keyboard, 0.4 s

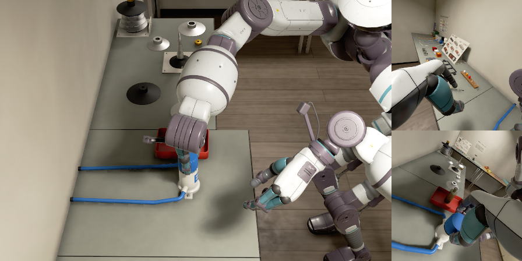R -32 996 891, 0 100 -1, 17 1 98, 47, tips 19 22 153, 30 91 155, 5 87 154. L 124 866 668, -66 72 20, 30 0 95, 27, tips 21 -26 153, 22 -91 155, 9 -54 93. Camera 1114, -1 70 71, 100 1 0

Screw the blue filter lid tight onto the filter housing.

R> s1 e45 x15 L> x1
